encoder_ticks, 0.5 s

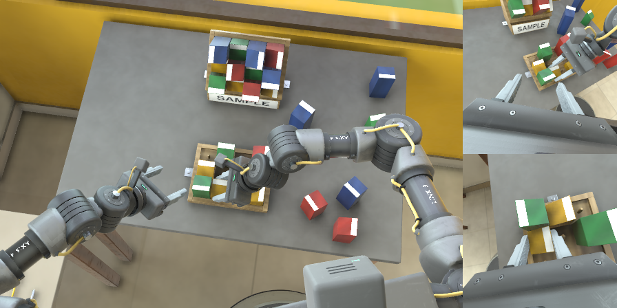R joints 69 9 -86 98 -58 -28 -85, 484 93 39, 20 51 -84, 93 -36 0, 43. L joints 93 63 -104 129 -35 -10 -89, 487 209 166, 38 -60 -70, -84 -54 0, 70. Torso joints 698. Base. Camera 60 156 1366, 36 -8 -93, -23 -97 0
2835,2152,1069,3160,1389,1735,1082,43,3107,2765,866,3515,1655,1938,1041,70,698,0,0,2048

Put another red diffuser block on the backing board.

2840,2152,1071,3166,1382,1736,1090,56,3108,2766,866,3516,1655,1938,1041,70,698,0,0,2048
